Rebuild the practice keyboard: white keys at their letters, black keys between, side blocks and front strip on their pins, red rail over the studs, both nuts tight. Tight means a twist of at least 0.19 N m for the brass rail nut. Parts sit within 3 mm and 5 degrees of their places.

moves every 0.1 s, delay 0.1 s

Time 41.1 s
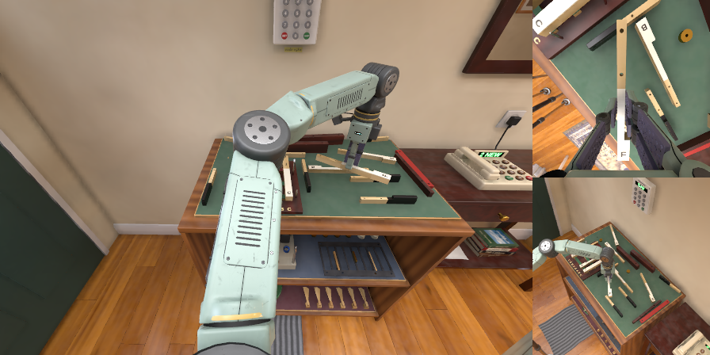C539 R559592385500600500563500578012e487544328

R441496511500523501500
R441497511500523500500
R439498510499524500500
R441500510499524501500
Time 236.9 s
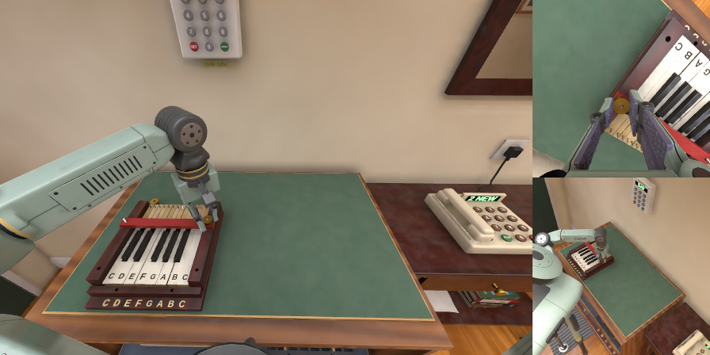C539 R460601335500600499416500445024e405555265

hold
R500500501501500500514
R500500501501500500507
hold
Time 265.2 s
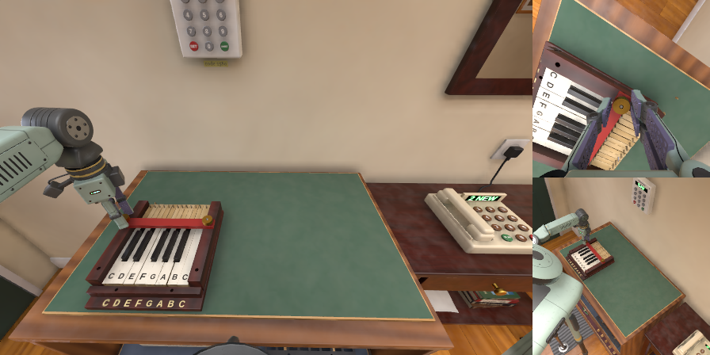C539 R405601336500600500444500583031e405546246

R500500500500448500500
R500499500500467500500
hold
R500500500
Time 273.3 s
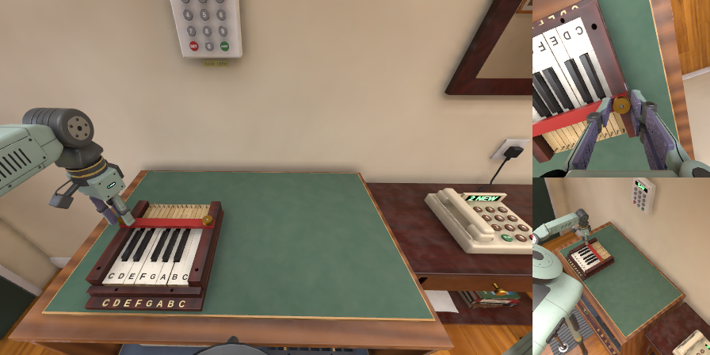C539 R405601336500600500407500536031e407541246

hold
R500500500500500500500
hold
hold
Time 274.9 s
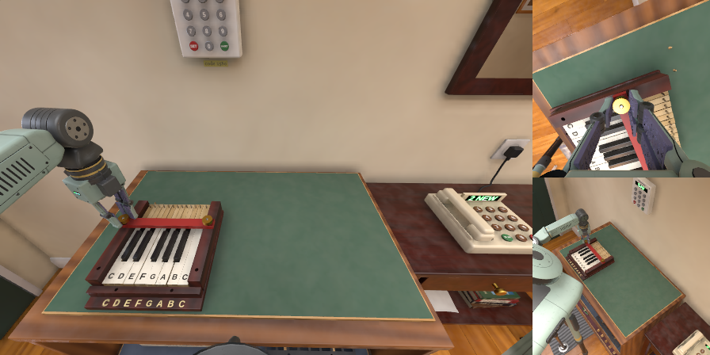C539 R405601336500600501556500583024e402555247

R500500500500555500500
R500500500500555500500e501496500
R500500500500555500500
R500500500500556500500
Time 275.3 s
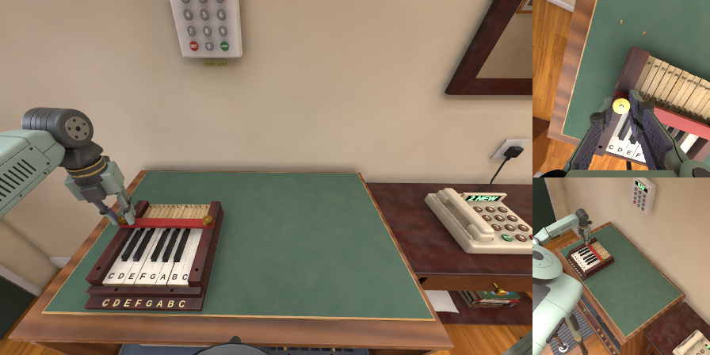C539 R405601337500600501599500515024e402556247

R500500500500556500500e501497501
R500500500500556500500
R500500500500555501500
R500500500500555501500e500498500
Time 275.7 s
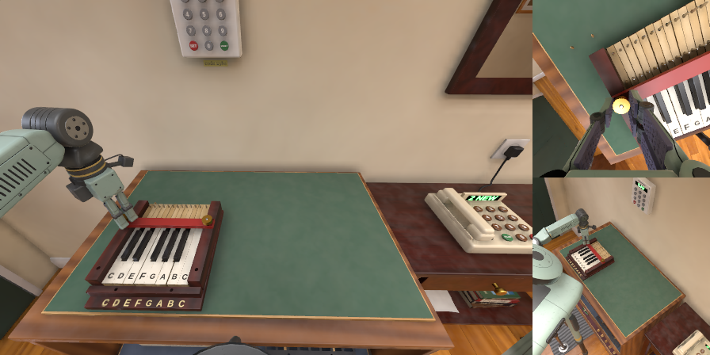C539 R405600336500600500577500436024e402557248

R500500500500555500500e502491499
R500500500500556500500
R500500500500556500500
R500500500500556500500e501496499
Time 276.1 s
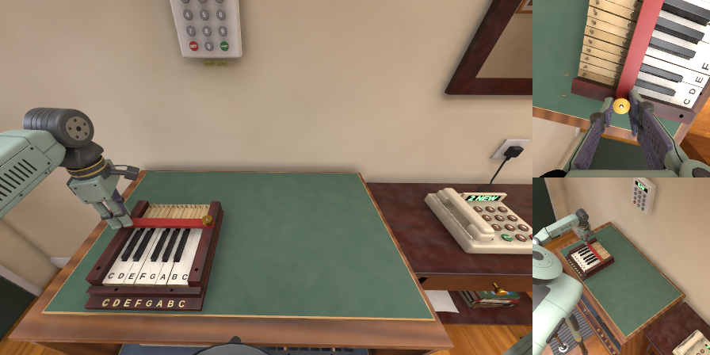C539 R405601336500600500505500400024e402557248

R500500500500556500500
R500500500500556500500
R500500500500556500500e500499499
R500500500500555500500e501495498
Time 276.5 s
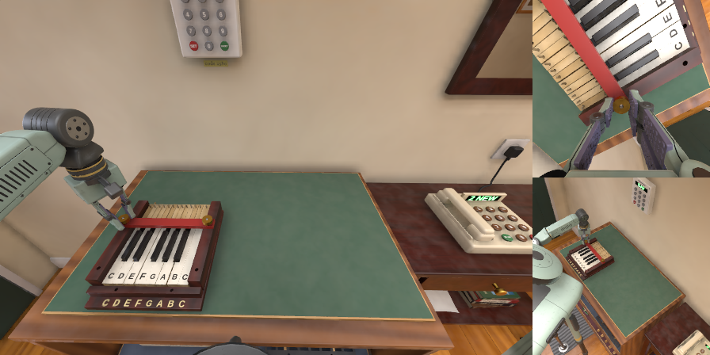C539 R406601336500600500430500429024e402557248

R500500500501556500500
R500500500501552500500
R500500500500533500500
R500500500500512500500
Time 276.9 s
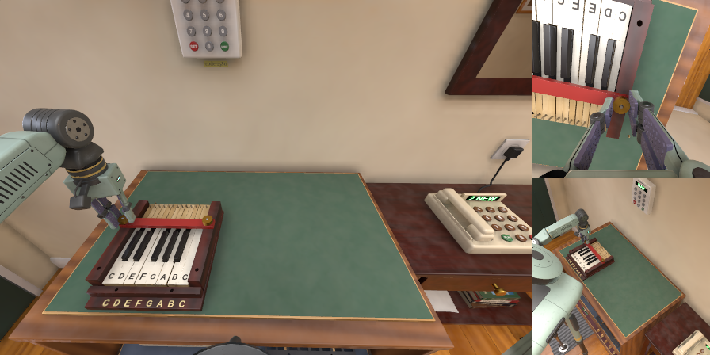C539 R405601336500600500400500490024e401559248

hold
hold
R501500500500500500515
R501500500500500500507
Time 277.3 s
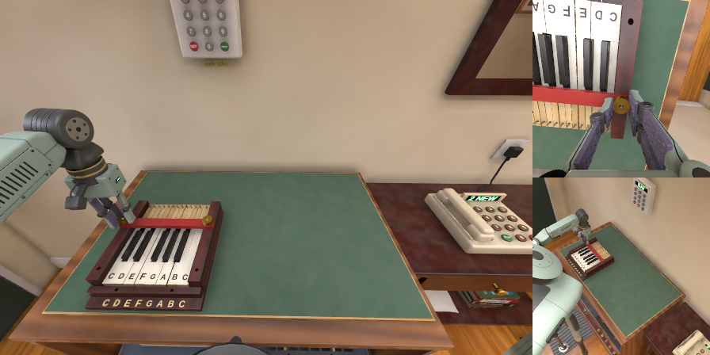C539 R405601336500600500400500492025e401559248

hold
hold
R499500500500496500500
R500500500500478500500
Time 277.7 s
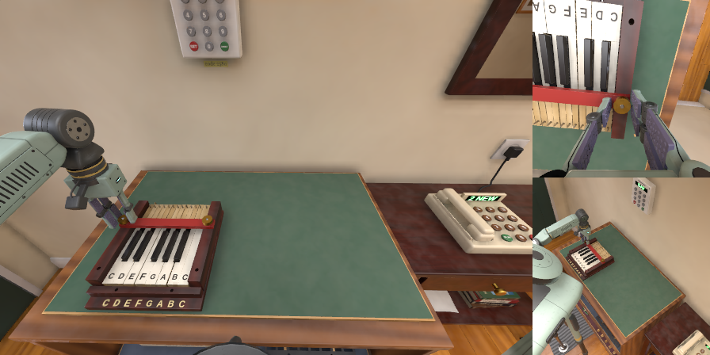C539 R405601336500600500400500490031e401559248

R500500500500459500500
R500500500500450500500
R500500501500448500500
R500500501500447500500e504485498
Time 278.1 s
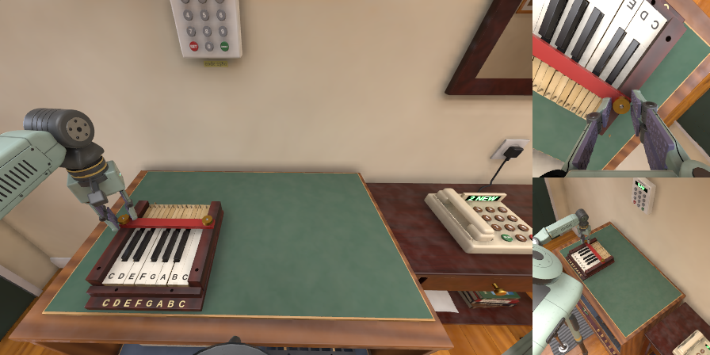C539 R406601336500600500429500429031e402555247

R500499500500448500500
R500500500500447500500
R500500501500448500500
R499500500500448500500
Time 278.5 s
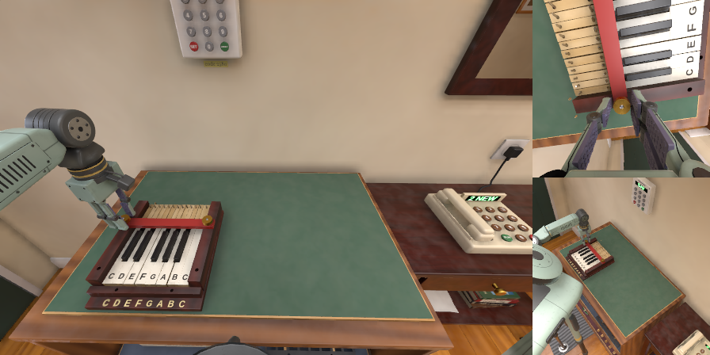C539 R406601337500600500490500400031e404550247

R500499500501448500500
R499500500500449500500e501498499
R499500500500448500500
R500500500500447500500e499503500
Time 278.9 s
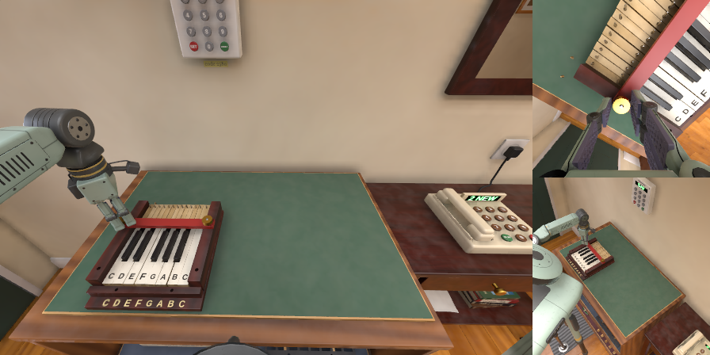C539 R405601337500600500570500429031e405546246

R500499500500448500500e498505500
R500500500500448500500
R499501500500448500500e499503499
R500500499500448500500
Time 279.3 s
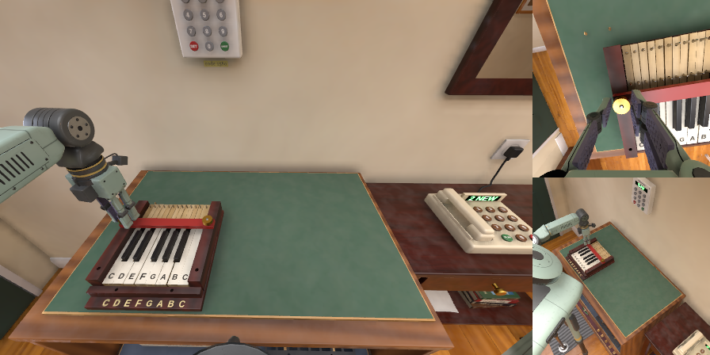C539 R405601337500600500599500490031e405546246

R500500500500448500500
R500500500500449500500e500501499
R499500499500451500500e498506499
R499501499500470500500
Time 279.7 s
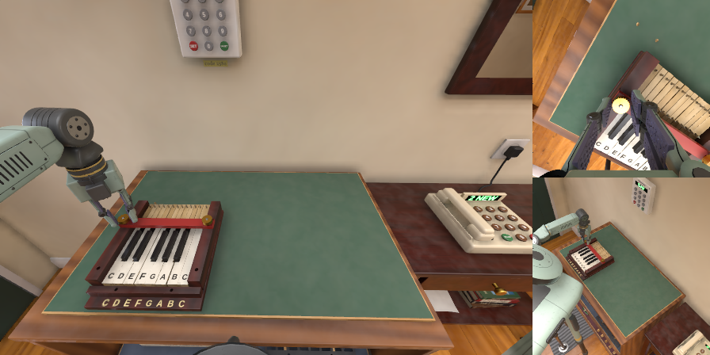C539 R405601336500600500573500569031e405546246

R500499500
hold
R500500501500500500500
hold
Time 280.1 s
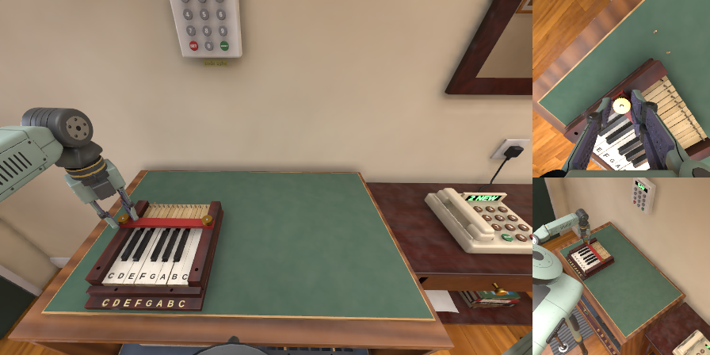C539 R405601336500600500566500575031e405546246

R500500500500500500469
hold
hold
hold
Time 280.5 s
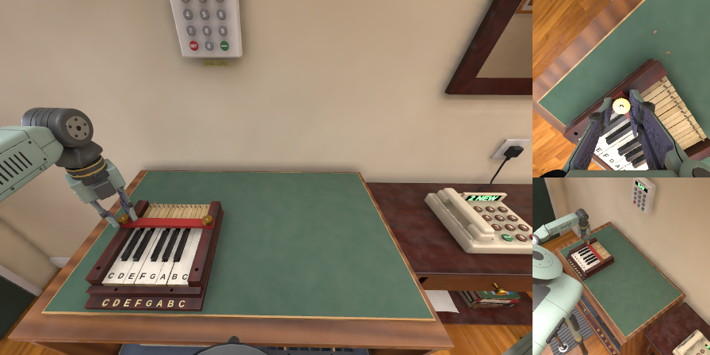C539 R405601336500600500566500575025e405546246

hold
hold
R500500500500512500500
R500500500500532500500
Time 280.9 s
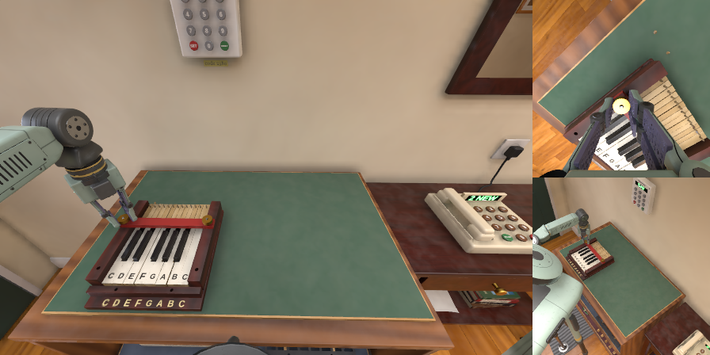C539 R405601336500600500571500571024e405546246

R500500500500546500500
R500500500500550500500
R500500500500550500500
R500500500500551500500
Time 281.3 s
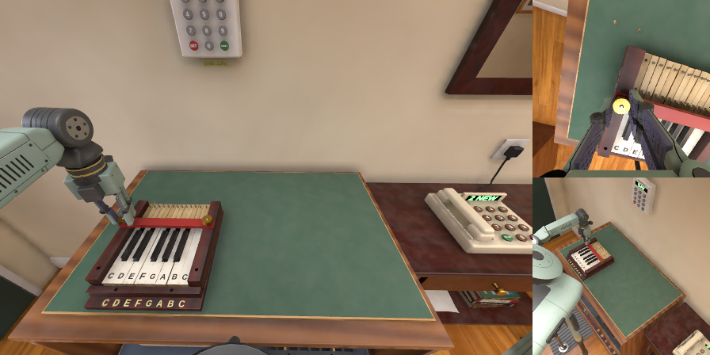C539 R405601336500600500600500506024e403552247

R500500500500551500500
R500500500500552500500
R500500500500551500500
R500500500500551500500e500500500
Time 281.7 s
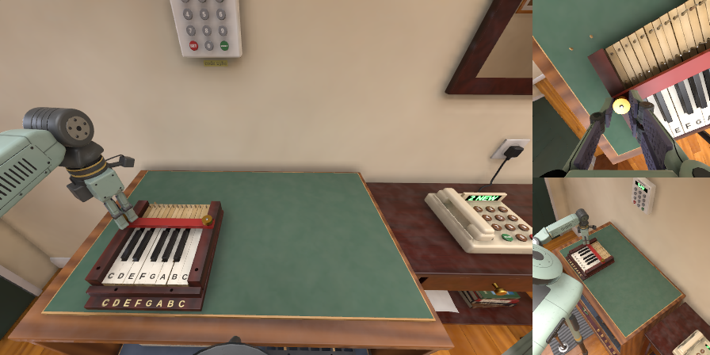C539 R405601337500600500576500435024e402557248

R500500500500549500500e501495499
R500500500500545500500
R500500500500540500500
R500500500500535500500
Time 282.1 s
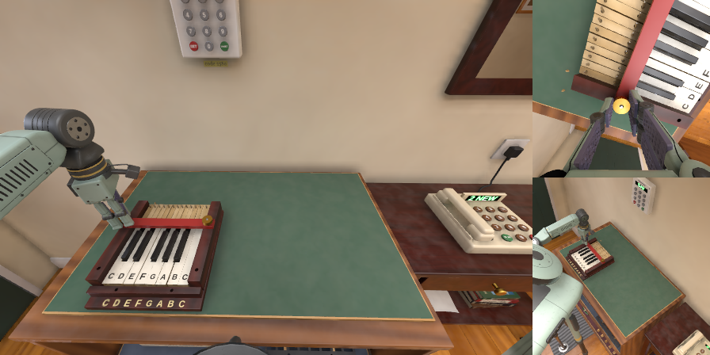C539 R405601336500600500519500402024e402557248

R501500500500529500500e502492498
R501500500500526500500
R501500500500520500500e501496499
R500500500500515500500
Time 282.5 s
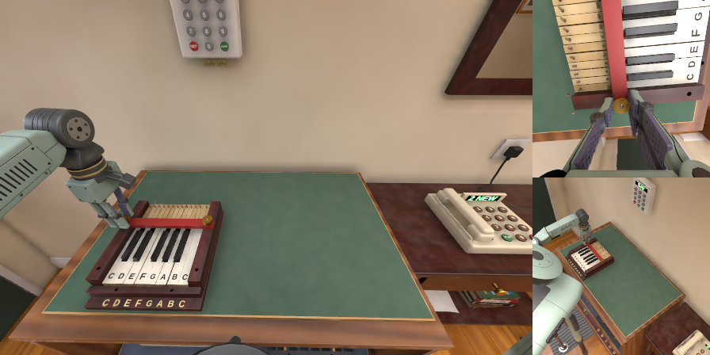C539 R405601336500600500485500401024e402556247

R500500500500512500500
R500500500500510500500
R500500500500507500500
R500500500500506500500
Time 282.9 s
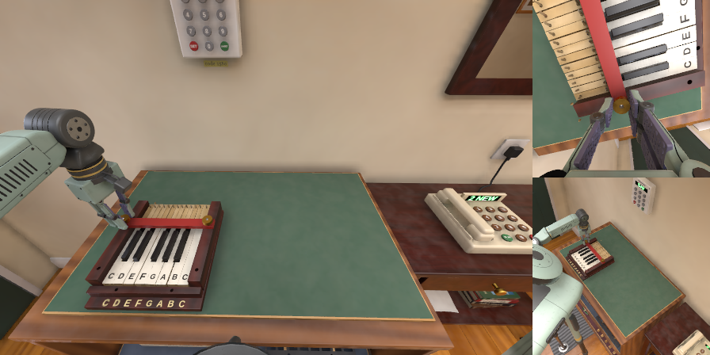C539 R406601336500600500468500405024e402556247

R500500500500505500500
hold
hold
R500500500500513500500
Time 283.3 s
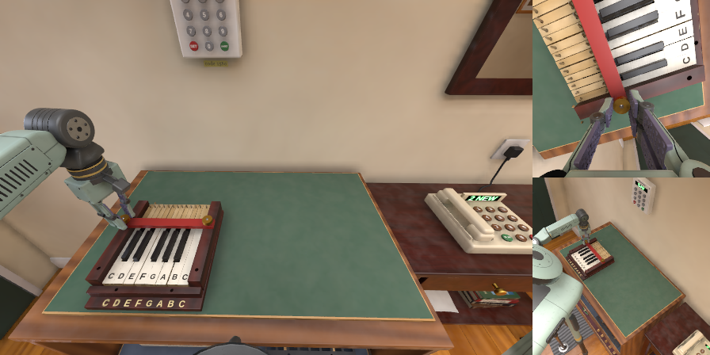C539 R405601336500600500464500407024e402556248

R500500500500525500500
R501500500500526500500
R501500500500522500500e501497499
R501500500500518500500e503488497
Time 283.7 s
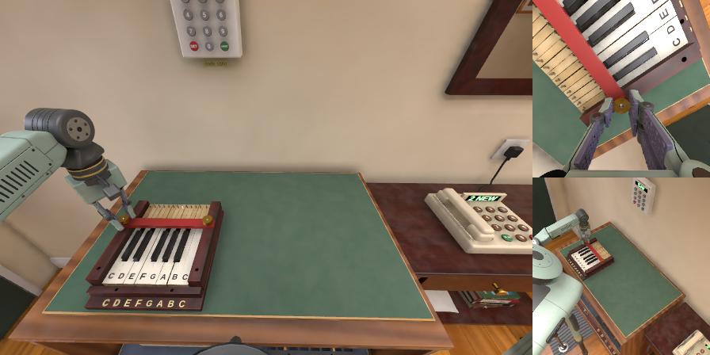C539 R406601336500600500435500424025e402557248

R500500500500514500500
R500500500500511500500
R500499501500508500500
R500499500500506500500
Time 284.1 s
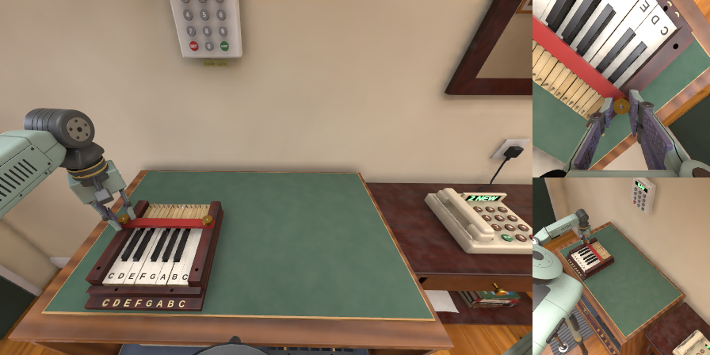C539 R406601336500600500423500436024e402555247

R500499500501506500500
hold
hold
hold
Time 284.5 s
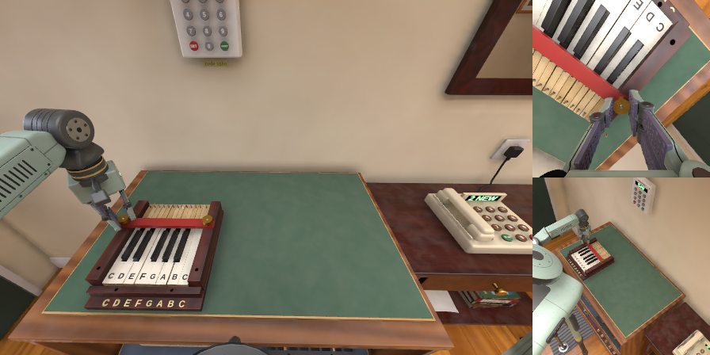C539 R406601336500600500420500440024e402556247

hold
hold
R500498500
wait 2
R500498500500513500500
R500498500500525500500
R500498500500526500500
R501498499500523500500
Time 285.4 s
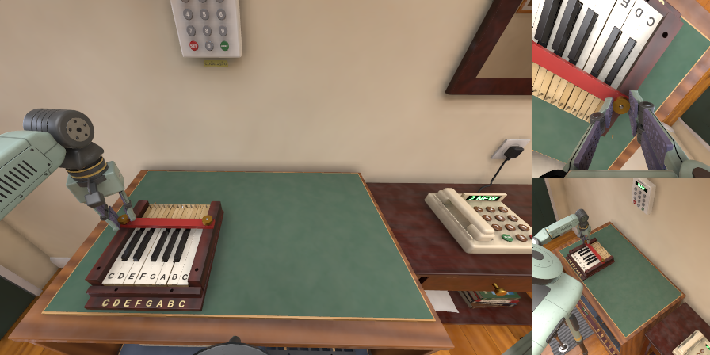C539 R405601336500600500411500455024e402557247

R500498500500519500500
R500498500500514500500
R500498500500511500500
R500497500500508501500
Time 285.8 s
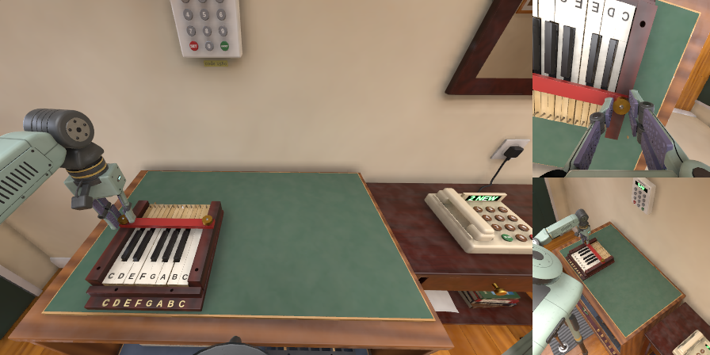C539 R405601336500600500402500482024e401559248

R500497500500507500500
R500497500501506500500
hold
hold
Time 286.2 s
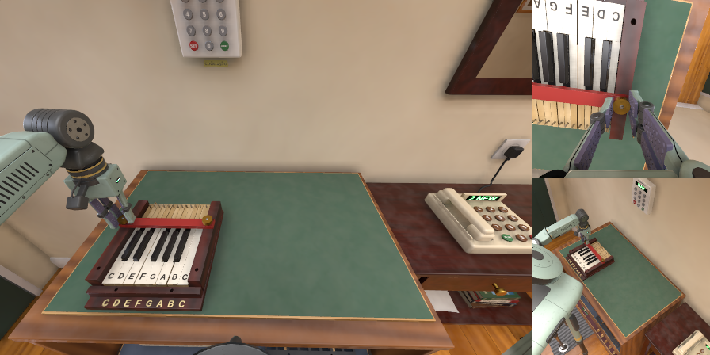C539 R406601336500600500400500491024e401559248

R500497500500501500515
R500497500500500500507
R500497500500500500500
hold
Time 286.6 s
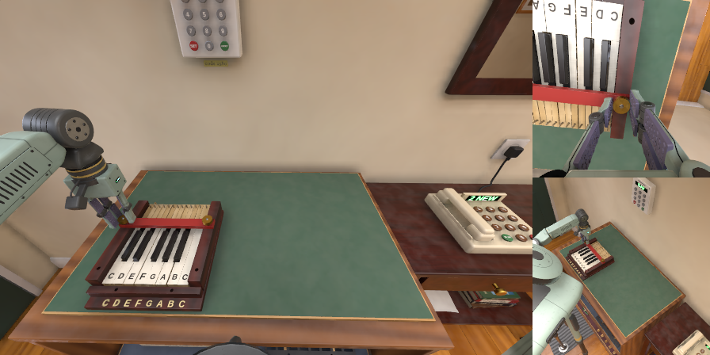C539 R405600336500600500400500491031e401559248

hold
hold
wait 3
R500501500
R500502500
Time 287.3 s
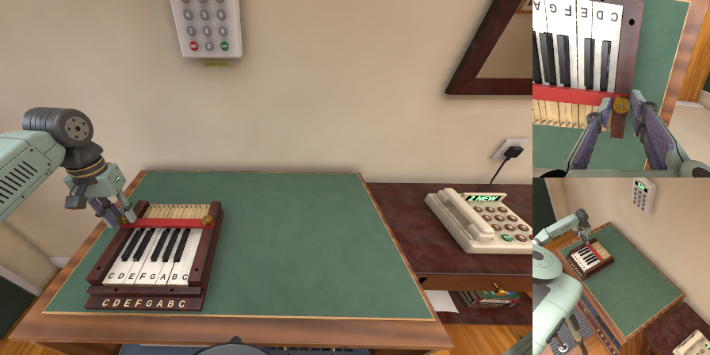C539 R405601336500600500400500491031e401559248

hold
hold
hold
R500492500
